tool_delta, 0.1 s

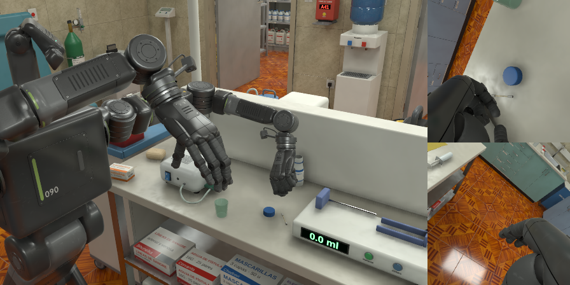R -36 357 655, 0 100 0, 80 0 -60, 96, tips 15 -12 123, 21 106 124, 4 106 125, -13 107 122, -28 104 102. L 220 686 1103, 45 89 -7, 66 -28 70, 4, tips 18 -33 106, 18 -61 108, 6 -44 74, -10 -41 66, -21 -39 59. Camera 750, -1 42 91, 100 3 0

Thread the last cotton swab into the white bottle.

R500500500500500500500 L496479510512510513499t500500500i500500500m500500500r500500500l500500500
